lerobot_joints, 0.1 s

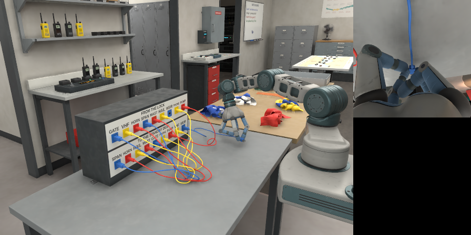R joints 78 -51 73 41 -72 91 -154, 466 -272 34, -38 18 -91, -88 -36 30, 26, tips 0 -25 127, -23 0 98, 0 20 157, -20 0 157. Torso joints 585. Base. Camera -8 963 571, 54 -78 -31, -83 -56 -2
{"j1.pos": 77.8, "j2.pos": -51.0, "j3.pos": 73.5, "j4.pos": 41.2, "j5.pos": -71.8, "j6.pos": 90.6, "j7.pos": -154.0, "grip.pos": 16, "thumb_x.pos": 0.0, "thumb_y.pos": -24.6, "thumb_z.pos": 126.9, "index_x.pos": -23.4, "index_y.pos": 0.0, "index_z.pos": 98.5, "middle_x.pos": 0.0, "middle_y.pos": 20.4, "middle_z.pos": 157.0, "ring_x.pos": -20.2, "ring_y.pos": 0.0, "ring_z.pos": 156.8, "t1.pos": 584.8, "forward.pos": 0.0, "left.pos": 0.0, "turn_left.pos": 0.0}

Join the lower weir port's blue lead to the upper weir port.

{"j1.pos": 75.3, "j2.pos": -47.1, "j3.pos": 61.9, "j4.pos": 53.7, "j5.pos": -70.1, "j6.pos": 87.4, "j7.pos": -149.4, "grip.pos": 7, "thumb_x.pos": 0.0, "thumb_y.pos": -24.7, "thumb_z.pos": 127.0, "index_x.pos": -23.4, "index_y.pos": 0.0, "index_z.pos": 98.4, "middle_x.pos": 0.0, "middle_y.pos": -0.9, "middle_z.pos": 145.4, "ring_x.pos": -0.4, "ring_y.pos": 0.0, "ring_z.pos": 146.0, "t1.pos": 584.8, "forward.pos": 0.1, "left.pos": 0.0, "turn_left.pos": 0.0}
